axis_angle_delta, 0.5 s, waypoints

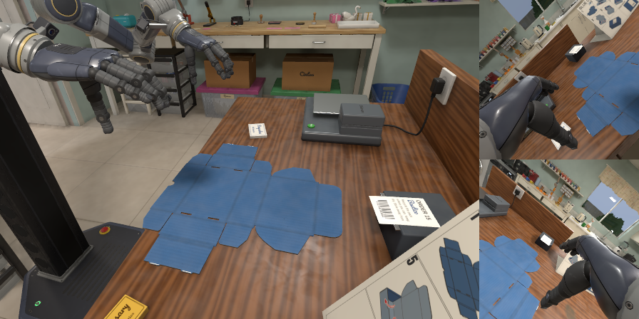R 543 -152 278, 40 13 -91, 88 21 42, 96, tips 15 -12 123, 21 106 124, 4 106 125, -13 107 122, -28 104 102. L 518 218 225, 25 -7 -97, -93 26 -26, 96, tips 15 12 123, 21 -106 124, 4 -106 125, -13 -107 122, -28 -104 102. Base. Camera 832 -502 448, -26 80 -54, 96 28 -4

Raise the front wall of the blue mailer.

right position: -2.7 -6.6 -5.9; rotation: -0.44 0.90 0.06 10.1
left position: 0.0 0.0 -0.5
base: 0.0 0.0 0.0
